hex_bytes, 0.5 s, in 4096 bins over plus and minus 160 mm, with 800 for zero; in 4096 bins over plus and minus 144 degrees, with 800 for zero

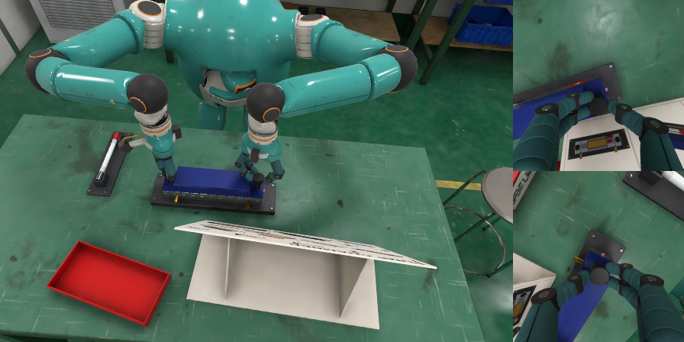R -177 651 469, -1 100 0, -45 0 89, 20, tips 0 -19 146, 12 18 147, -12 18 146. L 42 651 458, 1 100 0, 91 -1 -42, 20, tips 0 21 145, 12 -15 145, -12 -18 145. Base. Camera 757, 5 81 59, 100 -6 0

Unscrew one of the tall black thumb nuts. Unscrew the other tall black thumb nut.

8048067FF8037FF74BBF380077181480086D8128008848118057FD8087FC80274CC818008608118007AD80E8007B580E800800800
